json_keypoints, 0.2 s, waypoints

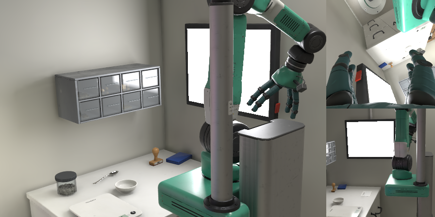R 81 -250 1205, 41 11 -90, 35 90 27, 126, tips 18 -74 147, 18 74 147, -18 74 147, -18 -74 147. Camera -680 848 1530, 74 -62 -23, -65 -76 -4
{"arm": {"points": [31.7, -263.2, 1313.5, 55.9, -315.4, 1185.3, 106.6, -184.2, 1224.7], "thumb": [18.4, -74.5, 147.1], "index": [18.4, 74.2, 146.7], "middle": [-18.4, 74.4, 146.8], "ring": [-18.4, -73.9, 146.7]}}

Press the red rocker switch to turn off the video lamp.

{"arm": {"points": [27.5, -280.1, 1322.8, 49.1, -327.3, 1192.2, 100.7, -197.7, 1235.7], "thumb": [18.4, -74.4, 147.1], "index": [18.4, 74.1, 146.8], "middle": [-18.4, 73.6, 146.9], "ring": [-18.4, -73.9, 147.0]}}
